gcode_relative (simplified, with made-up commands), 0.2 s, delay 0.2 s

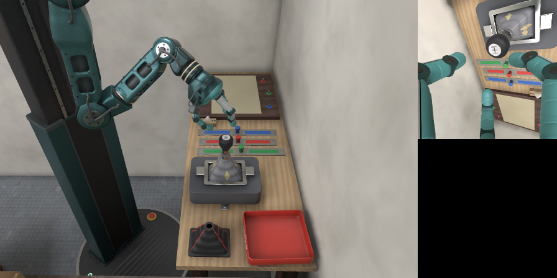R 343 198 284, 34 25 -91, -94 18 -30, 65, tips 0 -41 153, 35 20 153, -35 20 153. Base. Camera 772 -413 883, -46 58 -67, 79 61 -1

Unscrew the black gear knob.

G91 G1 X1.6 Y0.0 Z-6.2 A-1.5 B2.6 C-2.5 S52.8
M100 (thumb) 0.0 6.0 -1.0
M100 (index) -7.5 -3.9 -1.1
M100 (middle) 7.5 -3.8 -1.1
